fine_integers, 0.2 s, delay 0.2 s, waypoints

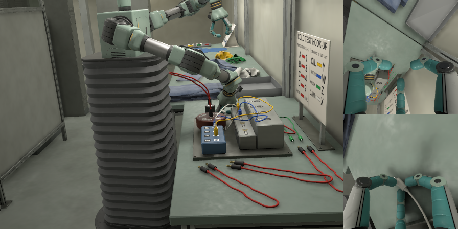R 475 66 8, -22 54 -81, 30 -75 -59, 21, tips 0 -18 133, 16 9 133, -16 10 133. L 476 294 371, 26 4 -97, 33 94 13, 44, tips 0 30 133, 26 -15 132, -26 -15 133. Base. Camera 635 -1711 561, -23 93 -29, 97 21 -8
47451,6623,838,-24780,-4746,1616,2114,0,-1827,13285,1637,890,13269,-1620,953,13274,47585,29361,37085,5053,28470,1251,4373,0,3014,13253,2573,-1476,13240,-2577,-1497,13256,0,0,0

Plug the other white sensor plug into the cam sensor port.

47391,6663,251,-24775,-4697,1549,1192,0,-1535,13280,951,551,13141,-1144,646,13128,47608,29321,37092,5078,28524,1274,4377,0,3083,13300,2582,-1474,13232,-2598,-1465,13248,4,-62,2
